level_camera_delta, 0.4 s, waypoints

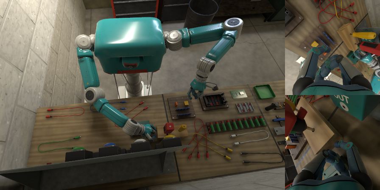R 90 954 171, 68 73 -1, -73 68 2, 0, tips 0 22 80, 15 0 123, 0 -7 98, -15 0 123. L 314 797 351, -7 89 -44, 22 -42 -88, 0, tips 0 -22 80, 15 0 123, 0 7 98, -15 0 123. Base. Camera 1860, 1 91 42, 100 -1 0

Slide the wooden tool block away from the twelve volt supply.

R510499500500500500500t500501505i500500500m500491490r500500500 L500500500t500499505i500500500m500509489r500500500 B500500500
